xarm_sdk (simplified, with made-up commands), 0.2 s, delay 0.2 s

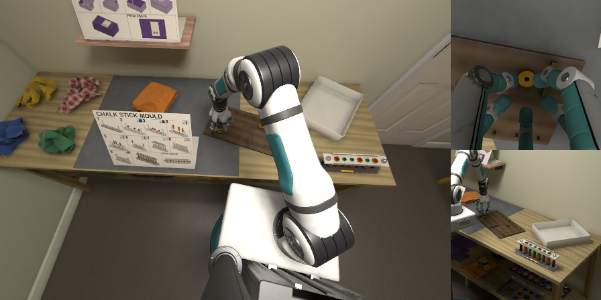R 528 338 74, 0 0 -100, 78 62 0, 40, tips 0 -28 147, 26 -9 146, 16 22 147, -16 23 147, -26 -9 147. Base. Head 12 64. Camera 3 203 894, 43 9 -90, 21 -98 0
arm.set_servo_cartesian([527.7, 338.1, 74.1, -179.9, 0.1, 128.6])
arm.set_gripper_position(213)
arm.move_thumb(0.0, -27.8, 146.6)
arm.move_index(26.1, -8.7, 146.3)
arm.move_middle(16.3, 22.4, 146.6)
arm.move_ring(-16.3, 22.6, 146.7)
arm.move_little(-26.4, -8.7, 146.6)
base.move(0.0, 0.0, 0.0)
head.move(11.9, 64.1)

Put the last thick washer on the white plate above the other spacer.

arm.set_servo_cartesian([528.3, 341.1, 61.4, -179.8, 0.1, 128.1])
arm.set_gripper_position(214)
arm.move_thumb(0.0, -28.0, 147.1)
arm.move_index(26.4, -9.0, 146.5)
arm.move_middle(16.4, 22.8, 146.8)
arm.move_ring(-16.5, 22.9, 146.8)
arm.move_little(-26.7, -8.9, 146.7)
head.move(11.9, 64.0)
